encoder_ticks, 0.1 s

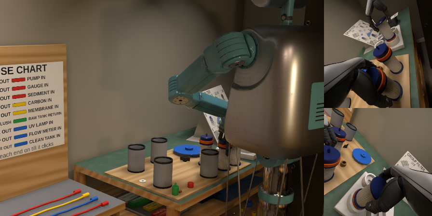R joints 10 45 -17 99 49 -55 -5, 452 -322 155, 1 1 -100, 92 39 1, 60, tips 15 9 125, 24 84 126, 7 84 126. L joints 60 5 -110 90 17 -61 84, 361 -81 99, 0 0 -100, -87 49 0, 77, tips 15 -1 124, 24 -93 126, 6 -93 125. Torso joints 488. Base. Camera -934 1183 658, 80 -56 -21, -57 -82 3
2161,2563,1851,3178,2604,1425,1991,60,15,9,125,24,84,126,7,84,126,2732,2110,798,3076,2244,1357,3000,77,15,-1,124,24,-93,126,6,-93,125,488,0,0,2048

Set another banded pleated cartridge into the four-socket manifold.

2161,2563,1851,3178,2604,1425,1991,74,15,2,124,24,91,126,7,91,126,2732,2111,798,3077,2242,1356,3001,75,15,-3,124,24,-92,126,6,-91,125,488,0,0,2048
